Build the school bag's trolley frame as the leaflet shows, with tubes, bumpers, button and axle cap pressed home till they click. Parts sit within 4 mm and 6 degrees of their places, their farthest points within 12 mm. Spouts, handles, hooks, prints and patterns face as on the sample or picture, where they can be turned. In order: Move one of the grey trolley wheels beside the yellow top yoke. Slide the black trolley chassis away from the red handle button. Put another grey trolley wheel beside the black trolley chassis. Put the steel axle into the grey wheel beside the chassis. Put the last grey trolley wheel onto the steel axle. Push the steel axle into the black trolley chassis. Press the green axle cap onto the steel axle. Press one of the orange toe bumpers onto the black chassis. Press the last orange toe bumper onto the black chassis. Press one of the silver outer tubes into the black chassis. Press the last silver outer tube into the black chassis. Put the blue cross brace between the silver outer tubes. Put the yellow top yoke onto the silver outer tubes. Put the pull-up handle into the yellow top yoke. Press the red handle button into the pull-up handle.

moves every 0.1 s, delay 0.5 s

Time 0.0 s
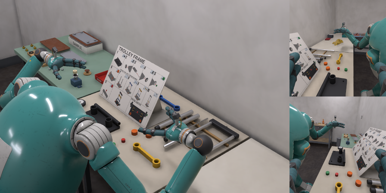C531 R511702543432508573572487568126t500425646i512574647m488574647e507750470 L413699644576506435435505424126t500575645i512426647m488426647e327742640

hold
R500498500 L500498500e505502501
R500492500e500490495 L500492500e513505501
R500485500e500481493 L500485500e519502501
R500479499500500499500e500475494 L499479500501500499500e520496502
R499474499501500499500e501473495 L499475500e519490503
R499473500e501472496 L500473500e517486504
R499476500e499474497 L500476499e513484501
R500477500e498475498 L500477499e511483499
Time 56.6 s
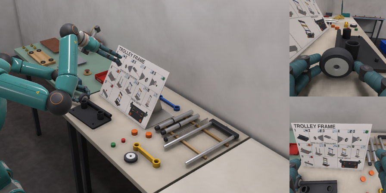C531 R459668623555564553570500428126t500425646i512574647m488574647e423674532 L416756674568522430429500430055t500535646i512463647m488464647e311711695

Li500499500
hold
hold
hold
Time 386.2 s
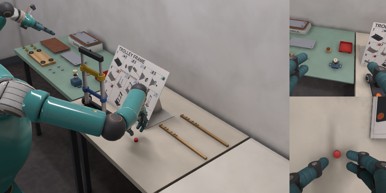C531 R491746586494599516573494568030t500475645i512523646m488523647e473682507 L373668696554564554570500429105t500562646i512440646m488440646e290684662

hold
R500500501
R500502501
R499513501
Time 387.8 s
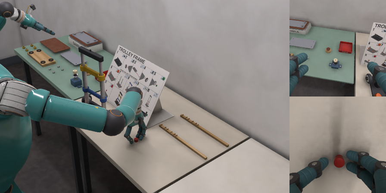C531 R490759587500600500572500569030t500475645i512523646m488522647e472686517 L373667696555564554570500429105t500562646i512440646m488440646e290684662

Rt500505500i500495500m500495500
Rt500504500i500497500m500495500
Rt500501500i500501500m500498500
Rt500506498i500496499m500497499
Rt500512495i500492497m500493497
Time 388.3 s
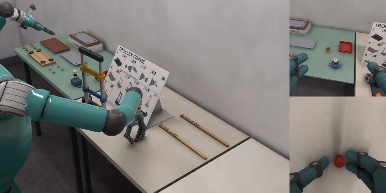C531 R490759587500600499572501569025t500478646i512520646m488521647e472686517 L373668696554564554570500429105t500562646i512440646m488440646e290684662

Rt500515494i500489496m500490496
hold
Rt500511495
Rt500510496i500490497
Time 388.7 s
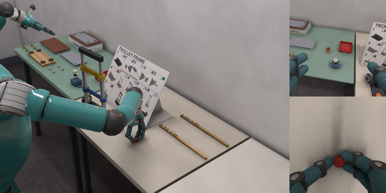C531 R490759587499600499572501569014t500484646i512514647m488515647e472686517 L373668696555564554570500429105t500562646i512440646m488440646e290684662

hold
R500499500
R500492500
R500483500t500507498i500495498m500493498
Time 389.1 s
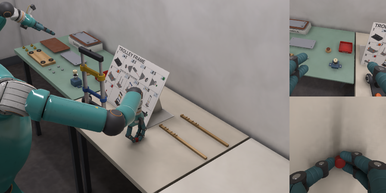C531 R490759587500600499572501569008t500488644i512512646m488515646e472686517 L373668696555564554570500429105t500562646i512440646m488440646e290684662

R497474502501500500500t500506498
R494468503501500501500m500494498
R489462505502501501500i500496498m500495498
R485456508503502501500t500505498
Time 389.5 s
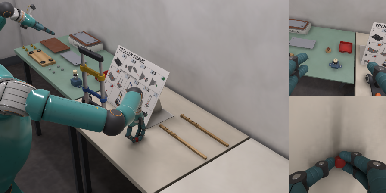C531 R490759587500600499572501569008t500488644i512511646m488514646e472686517 L373668696555564554570500429105t500562646i512440646m488440646e290684662

R483453509503502502500i500497498m500496498
R484453509503501502500
R483453510503501502500i500496499e504480504
R483453509503502502500t500507497i500494498m500494498
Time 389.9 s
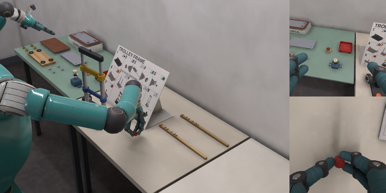C531 R489748588499600501572500569009t500487645i512511646m488514646e474682516 L373667696555564554570500429105t500562646i512440646m488440646e290684662

R483453509503502502500
R483455509503501502500
R483454509503501502500t500508497i500493498m500493498
R484455509503502502500
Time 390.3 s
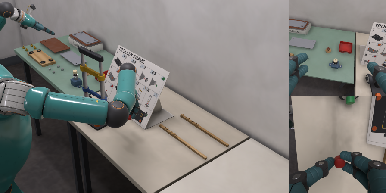C531 R482728592498600506574498567009t500487645i512512646m488515646e476675515 L373668696555564554570500429105t500562646i512440646m488440646e290684662

R486463508e501481510
R489472506501501501500e501477506
R495485503e500484501
R499495501t500506498i500495498m500494498
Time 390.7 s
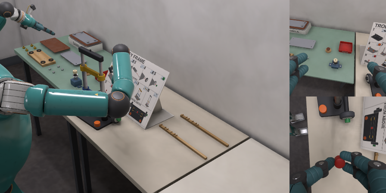C531 R474707596495599511575497566009t500487645i512512646m488515646e477666518 L373668696554564554570500429105t500562646i512440646m488440646e290684662

Rm500495498
hold
Rt500505498i500496498 B501500500
Rm500496499 B508500502
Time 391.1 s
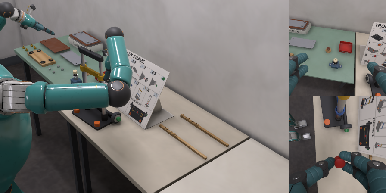C531 R468691599494599514577496564008t500487645i512511646m488514646e477658522 L373668696554564554570500429105t500562646i512440646m488440646e290684662

B520499504
B535498507
B547497510
Rt500506497i500495498m500495498 B555497512
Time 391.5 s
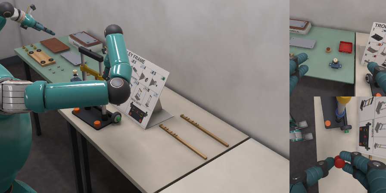C531 R467689599493599514577496564009t500487645i512511646m488514646e477656522 L374668696554564554570500429105t500562646i512440646m488440646e290684662

R501500501 B558497512
B557497512
Rt500508497i500494498m500494498 B552498511
Rm500493498 B544498509
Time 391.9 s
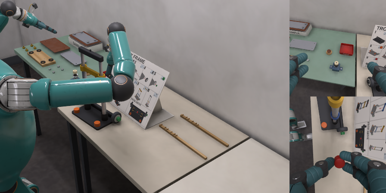C531 R472689606494599514576496565009t500487645i512511646m488515646e483656530 L376667702554564555571500430105t500562646i512440646m488440646e294684667

Ri500493498 B533498507
R498499498501500500500 B519499504
hold
hold
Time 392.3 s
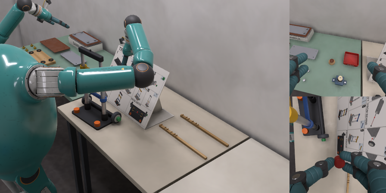C531 R487689630493599513574496567009t500487645i512511646m488514646e500656553 L388668723552564557574500432105t500562646i512440646m488440646e306684684

hold
Rt500506498i500495498m500494498
Rm500495498
hold
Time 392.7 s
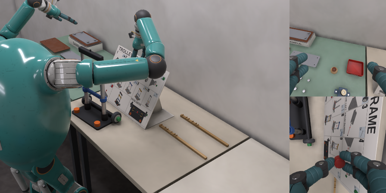C531 R496690646492599513572497569008t500487645i512511646m488514646e510656568 L395668736550564558575500434105t500562646i512440646m488440646e313684694

Rt500506498i500496498
Rt500505498
Rm500496498
Rm500496499
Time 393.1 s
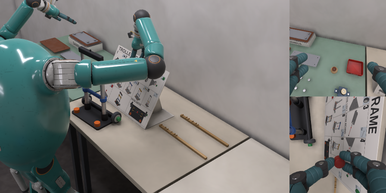C531 R494689644492599514572496569008t500487645i512511646m488514646e510656567 L394667734551564558575500434105t500562646i512440646m488440646e313684694

R496497500
R485488500499500499500t500507497i500495498m500494498
R475479500498500498500e498481510
R466473499497500497500e496470512
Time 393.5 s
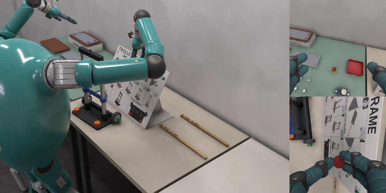C531 R495689644492599514572496569009t500487645i512511646m488514646e510656568 L394667734551564558575500434105t500562646i512440646m488440646e313684694

R462469499497501497500i500494498e493462514
R460468499497501497500e491460516
R459469499497500497500t500507498e488460518
R460469499497500497500e485461519 L500500500
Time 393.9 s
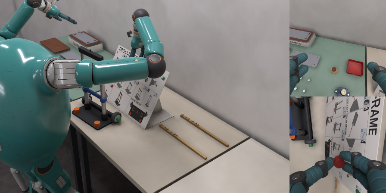C531 R492687644493599513572496569009t500487645i512511646m488514646e510655569 L394668735551564558575500434105t500562646i512440646m488440646e313684694

R459469500497500498500e482462519
R457474500497501498500i500495498e480470522
R454480502498501498500t500505498i500496498m500495498e477470522
R452488503499500499500m500497499e476473522
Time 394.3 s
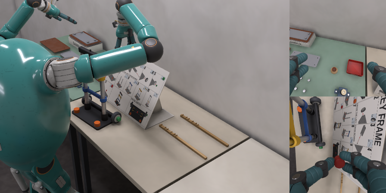C531 R476674644498600509573495568009t500487645i512511646m488514646e507640575 L394668735551564558575500434105t500562646i512440646m488440646e313684694

R451495504t500504499i500497499e477483526
R451500505e476489528
R454503505t500504498m500496499
R462503504
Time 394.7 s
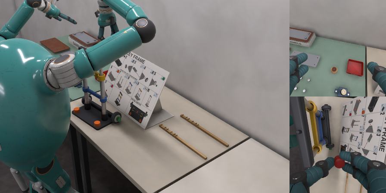C531 R458661643502600505573495568009t500487645i512511646m488514646e499624584 L394667735551564558575500434105t500562646i512440646m488440646e313684694

R474504503t500504498m500497499
R488502502
Rt500505498i500495498m500495498
Rt500506498
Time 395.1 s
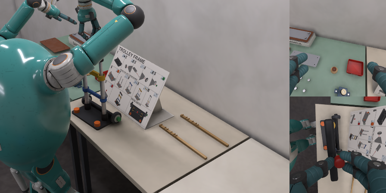C531 R436658645503600503573495568009t500487646i512511646m488515646e488615595 L394668735550564558575500434105t500562646i512440646m488440646e313684694

hold
R505500498t500507498i500495498
R517503492
R528506488501500499500
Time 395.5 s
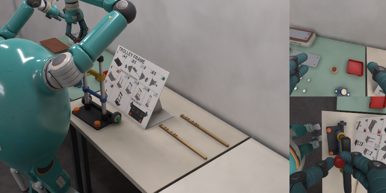C531 R424659646503600503573495568009t500487645i512512646m488515646e481613602 L394668735551564558575500434105t500562646i512440646m488440646e313684694

R530509487
R524512489501500499500t500504498i500496499m500496499
R512514495m500497499
R503513499t500503499i500497499
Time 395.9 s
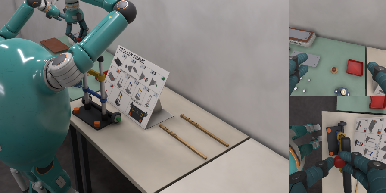C531 R425659646503600504573496568009t500487645i512511646m488514646e482613601 L394668735551564558575500434105t500562646i512440646m488440646e313684694

R500511501500500500500
R500508500t500504499
R500504500
R500501500
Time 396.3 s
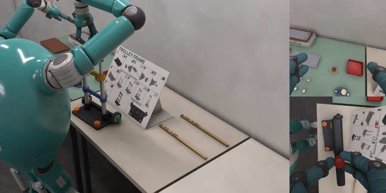C531 R437663641504600505573494568009t500487645i512511646m488515646e491617593 L394667734551564558575500434105t500562646i512440646m488440646e313684694

Rt500503498
Rt500503499i500498499m500498499
Rt500502499
Rt500501500i500499500m500499500
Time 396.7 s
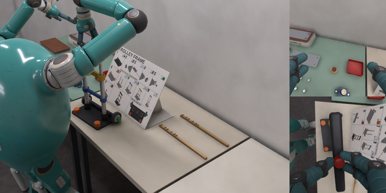C531 R437668641504600505573493568010t500486646i512511646m488515646e492620593 L394668735551564558575500434105t500562646i512440646m488440646e313684694

Rt500499500i500501500m500501500
Rt500498500i500502500m500502500
Rt500497500i500504500m500504500
Rt500496500i500505500m500505500
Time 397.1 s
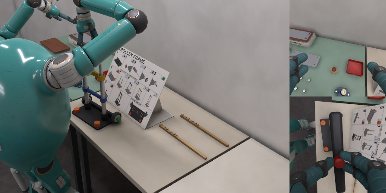C531 R437669641504600505573493568010t500486645i512511646m488515646e492620593 L394668735551564558575500434105t500562646i512440646m488440646e313684694

Rt500495500i500506500m500505500
Ri500505500m500502500
hold
hold
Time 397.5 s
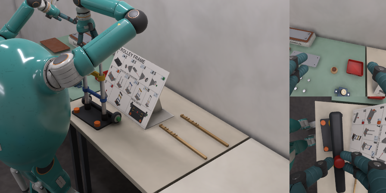C531 R437669641504600505573493568012t500485646i512513646m488516646e492620593 L394668735551564558575500434105t500562646i512440646m488440646e313684694

hold
hold
R500499500
R500491500
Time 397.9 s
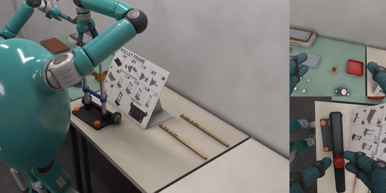C531 R437669641504600505573493568022t500480646i512518646m488521646e492620593 L394668735551564558575500434105t500562646i512440646m488440646e313684694

R501484501
R505487505501500499500
R510494508502500497500
R510501508502500497500
R507503506502500498500
R504502503
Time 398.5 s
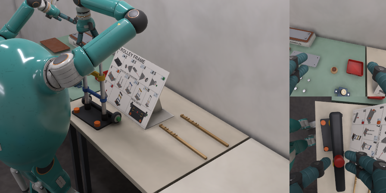C531 R438667641504600505573493568024t500479646i512520646m488520646e492619592 L394668735551564558575500434105t500562646i512440646m488440646e313684694

R501501501
hold
hold
R501504501t500499500
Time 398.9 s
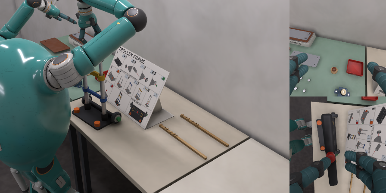C531 R441664644507599508572490568024t500479646i512520646m488520646e492618592 L394668735551564558575500434105t500562646i512440646m488440646e313684694

R502507501
R502510501
R502512501
R502512501t500496502
Rt500494503
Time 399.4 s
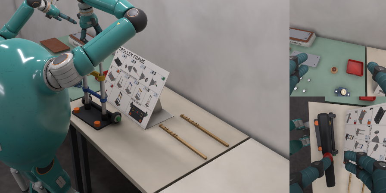C531 R442664644508599509572489568023t500480645i512520646m488520646e492618592 L394667735551564558575500434105t500562646i512440646m488440646e313684694

Rt500491504
Rt500489505
Rt500488506
R501512499t500487506
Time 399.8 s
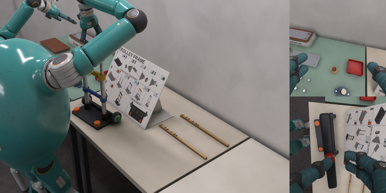C531 R442665644507599509572489568020t500483643i512520646m488520646e492619592 L394668734551564558575500434105t500562646i512440646m488440646e313684694

R500514498t500486506
R500516497t500486506
R500518497t500485507
Rt500483507e502502499
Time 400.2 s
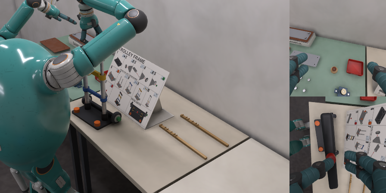C531 R442665644507599509572489568018t500485642i512520646m488520646e493619592 L394668734551564558575500434105t500562646i512440646m488440646e313684694

Rt500479508
Rt500477508
Rt500475508
R503517500t500474508
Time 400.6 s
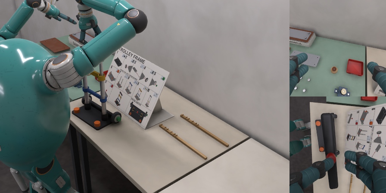C531 R441666643507599509573489568018t500485642i512520646m488520646e493619592 L394668734551564558575500434105t500562646i512440646m488440646e313684694

R503518499t500473508
R503519499t500472508
Rt500471508
Rt500470508
Rt500470508
Rt500470507
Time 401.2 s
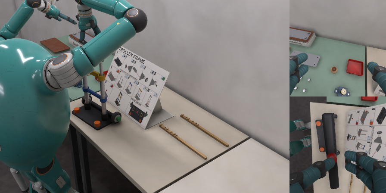C531 R440666643507599509573489568017t500486642i512520646m488520646e492618591 L394668734551564558575500434105t500562646i512440646m488440646e313684694

Rt500470507
Rt500470507
R503516500
R504512501
R503509502t500471506
R502506501t500474505
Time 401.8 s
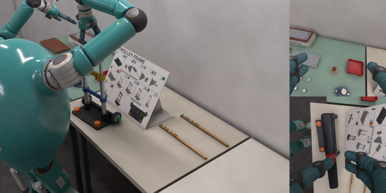C531 R440665643506599509573489568019t500484643i512520646m488520646e493618591 L394668734551564558575500434105t500562646i512440646m488440646e313684694

R501503501
R500501500t500481502
R499503500t500486501
Rt500493500
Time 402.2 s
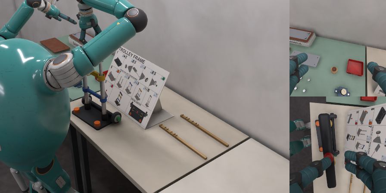C531 R441664644506599509573489568024t500479646i512520646m488520646e492618591 L394668735551564558575500434105t500562646i512440646m488440646e313684694

R499505499t500498500
Rt500513498
Rt500517497
Rt500515497
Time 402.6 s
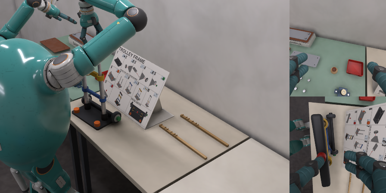C531 R442663645507599508573489568037t500466649i512520646m488520646e492617591 L394667735551564558575500434105t500562646i512440646m488440646e313684694

R501502501
R501502501500500500500t500504499
hold
hold
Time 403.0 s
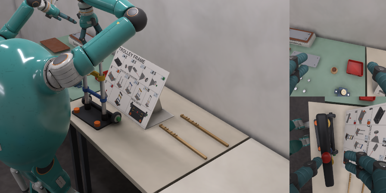C531 R442664644508599509572488568036t500467648i512520646m488520646e492617591 L394667734551564558575500434105t500562646i512440646m488440646e313684694

hold
R495500496498500502500
R489500491497500503500
R489504491498500503500
R493509494498500502500
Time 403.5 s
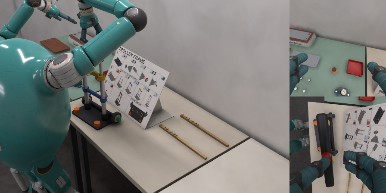C531 R442664645508599509572488568025t500478646i512520646m488520646e492617591 L394667734551564558575500434105t500562646i512440646m488440646e313684694

R498513497
R501515500
R501510500
hold
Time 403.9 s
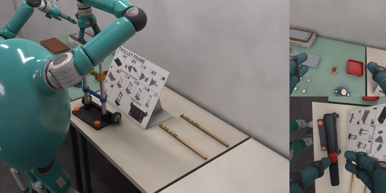C531 R439664642505600507573491568024t500479646i512520646m488520646e492617592 L394667735551564558575500434105t500562646i512440646m488440646e313684694

hold
hold
Rt500505499i500496500m500497500
Rt500506499m500496500
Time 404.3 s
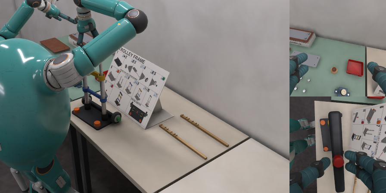C531 R438669641504600505573494568024t500479646i512520646m488520646e492619592 L394667735551564558575500434105t500562646i512440646m488440646e313684694

Rt500505500i500496500m500496500
Rt500504500i500496500m500496500
Ri500496500m500496500
Rt500502499i500498500m500498500
Rt500508497i500494498m500494498
